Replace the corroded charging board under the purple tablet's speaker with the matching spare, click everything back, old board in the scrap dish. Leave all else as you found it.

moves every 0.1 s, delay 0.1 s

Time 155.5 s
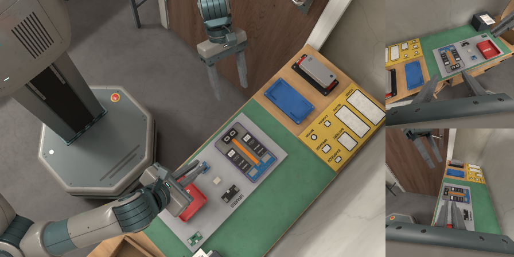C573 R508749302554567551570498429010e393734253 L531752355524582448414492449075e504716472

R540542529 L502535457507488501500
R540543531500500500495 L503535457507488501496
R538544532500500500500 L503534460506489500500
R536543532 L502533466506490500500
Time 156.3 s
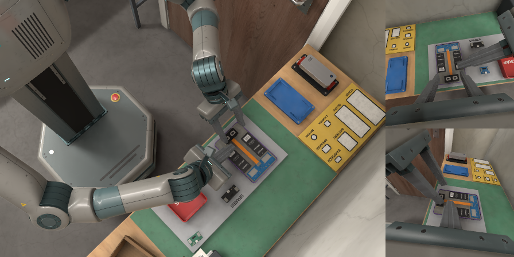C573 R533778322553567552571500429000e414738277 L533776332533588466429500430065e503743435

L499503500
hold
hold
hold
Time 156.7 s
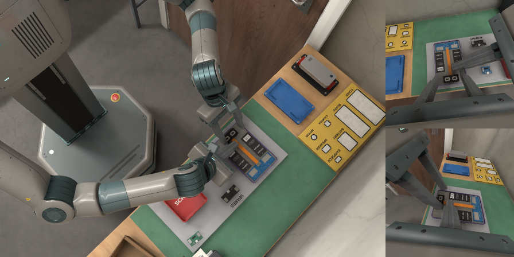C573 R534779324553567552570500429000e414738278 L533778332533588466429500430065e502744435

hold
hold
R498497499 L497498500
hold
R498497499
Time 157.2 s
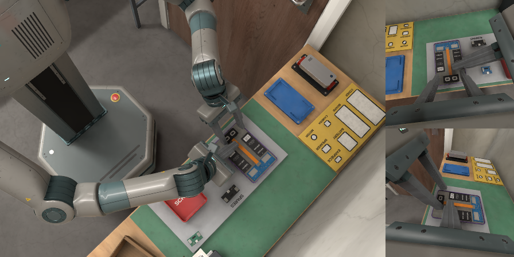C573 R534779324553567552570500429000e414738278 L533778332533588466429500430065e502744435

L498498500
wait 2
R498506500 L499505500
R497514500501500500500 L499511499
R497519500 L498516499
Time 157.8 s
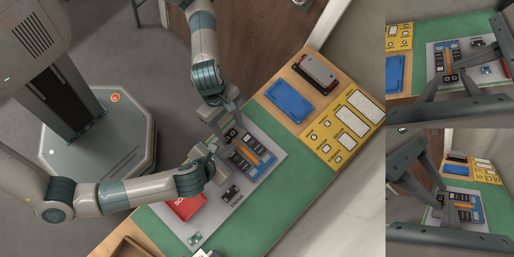C573 R534779324553567552570499429000e414738278 L533778332533588466429500430065e502744435

R498519500 L498515499
R498517500 L498509500
R498515500e501504509
R497516499
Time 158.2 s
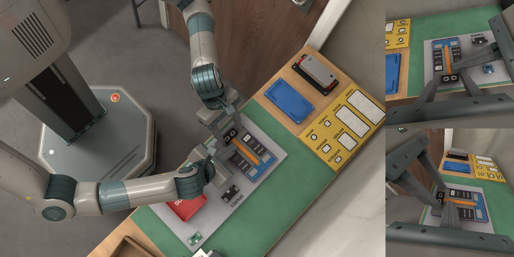C573 R534784324554566553570500429000e413740280 L532783331533588466429500430065e500745436

hold
hold
hold
L500500499
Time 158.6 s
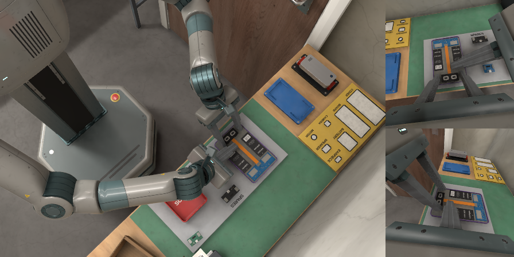C573 R535784324555564553570499429000e413740281 L532783332533588466429500430065e500745436

hold
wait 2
L501499499
hold
hold
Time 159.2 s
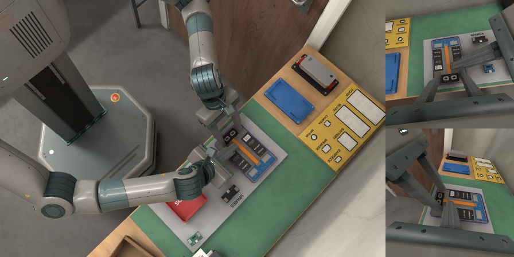C573 R535784324555564554570499429000e413740281 L532784331533588466429500430065e500745436

L500500499
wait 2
L499499500500500500460
L499499500500500500460
L499499499500500500460
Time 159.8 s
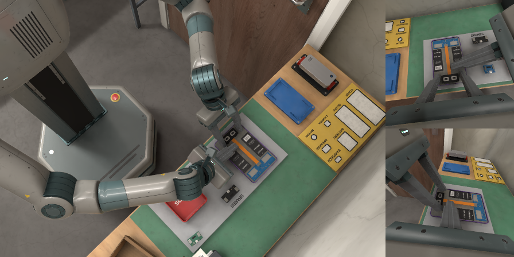C573 R535784324555564554570499429000e413740281 L533784331533588466429500430055e500745435

L499499499500500500490
L499498499500500500490
L499495500500500500490
L499492500
L499490500
L499488500
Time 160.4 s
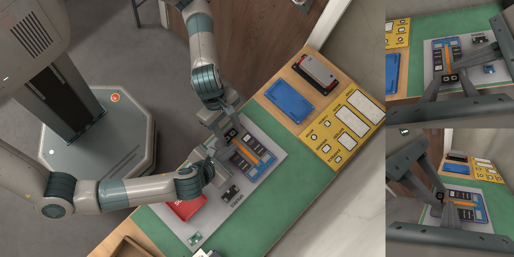C573 R535784324555564554570499429000e413740281 L533784331533588466429500430054e500745435

hold
L499492500
hold
hold
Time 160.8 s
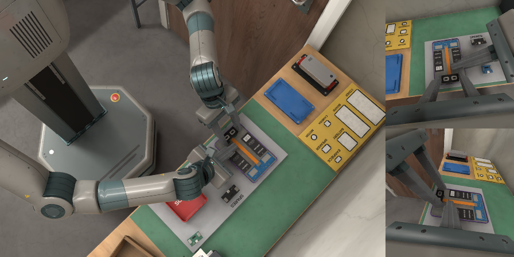C573 R535784324555564554570499429000e413740281 L532781331533588466429500430054e501744435

hold
hold
hold
L508494509500497500500
L519489516500495500500
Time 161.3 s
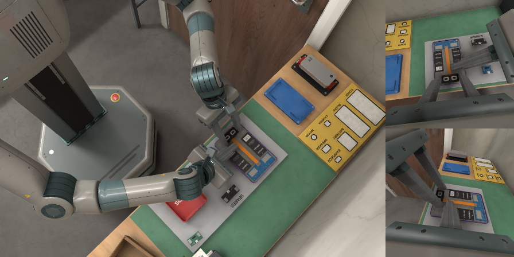C573 R535784324555564554570499429000e413740281 L533781331533588466429500430054e501744435

L536485513500491500500
L549485501501490500500
L554490479501490500500
L551496460501492500500
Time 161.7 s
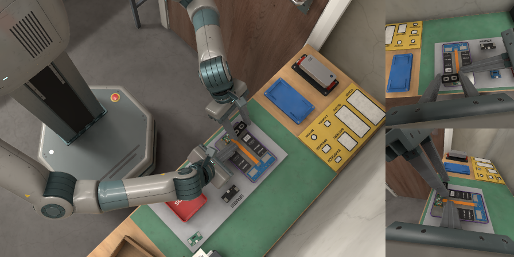C573 R535784324555564553570499429000e413740281 L544776334536588470436500423054e506741432

L546500447500494499500
L544502442500495499500
L543502440499496499500
L541504441499496499500e518485438
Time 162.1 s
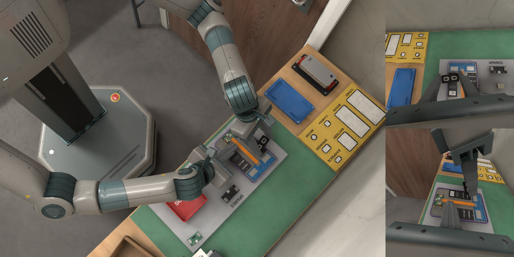C573 R535784324555564554570499429000e413740281 L558776320537589473441500419054e510741417

L537512446499497499500e517483446
L532521455500497499500e517480457
L521529471e509488473
L511530485
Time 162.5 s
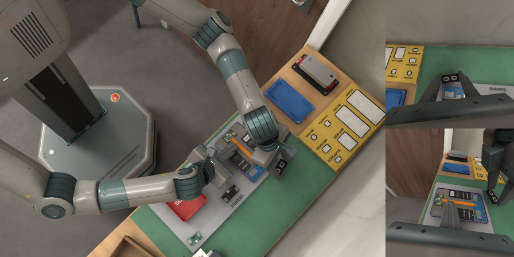C573 R535784324555564554570499429000e413740281 L572781301539589475445500417054e517735396

L503523495
hold
hold
hold
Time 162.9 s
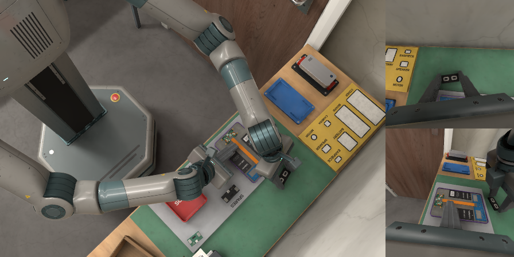C573 R535784324555564554570499429000e413740281 L574787299539588474445500417054e517735395

hold
L499501500
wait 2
L499500500500500500511
hold
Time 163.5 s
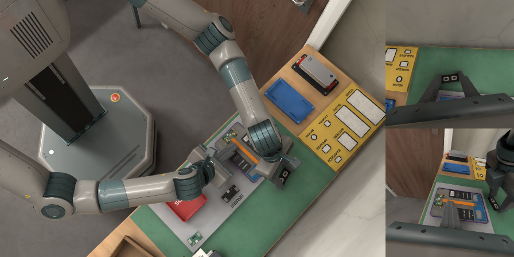C573 R535784324555564554570499429000e413740281 L574787299539588474445500417054e517735395

hold
hold
L500498500
L500488500
L498476501
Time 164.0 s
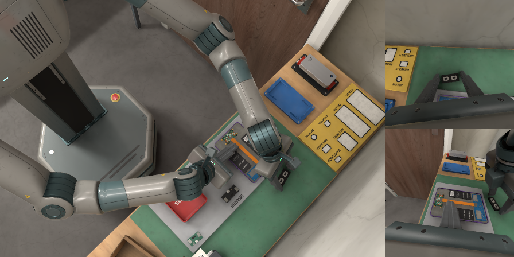C573 R535784324555564554570499429000e413740281 L574787299539588474445500417065e516735395

L488467508500503500500
L474467517500506500500
L460476527500509500500
L450487534500511499476
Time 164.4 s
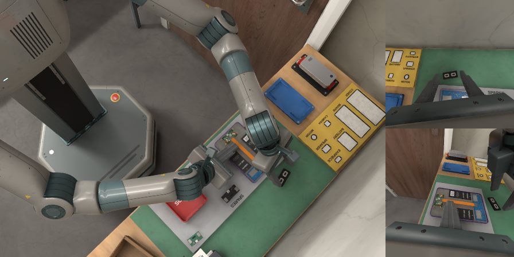C573 R535784324555564554570499429000e413740281 L569778302539588473442500419065e518734399

L445496538499512499500
L444502537499512500464
L454511531500509500500
L466520522500507501500
